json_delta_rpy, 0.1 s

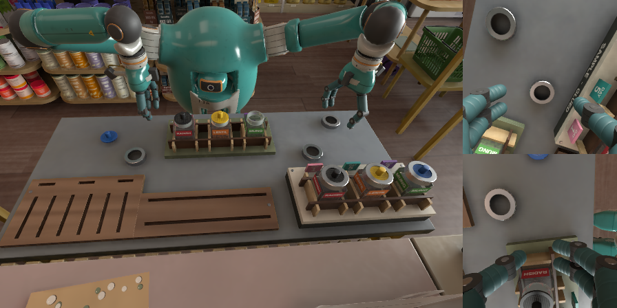R 384 -197 132, -2 1 -100, -100 8 2, 30, tips 0 -24 145, 12 23 146, -12 23 146. L 453 336 154, 0 -1 -100, 95 32 0, 77, tips 0 48 145, 12 -47 147, -12 -47 147. Base. Camera 941 -35 595, -63 9 -77, 10 99 4

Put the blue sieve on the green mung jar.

{"right": {"position": {"x": -2.3, "y": -23.3, "z": -6.4}, "rotation": {"roll": -0.3, "pitch": -0.1, "yaw": 0.4}}, "left": {"grip": 0.62}}
